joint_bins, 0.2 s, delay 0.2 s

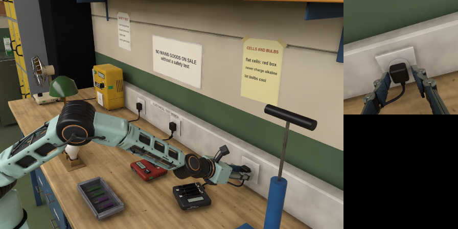R joints 44 49 23 82 108 18 43, 792 -287 90, 91 0 -41, 0 -100 -1, 49. Torso joints 283. Camera 51 -917 697, 52 77 -37, 83 -56 0

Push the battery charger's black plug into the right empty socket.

129 128 129 128 125 128 130 4 128
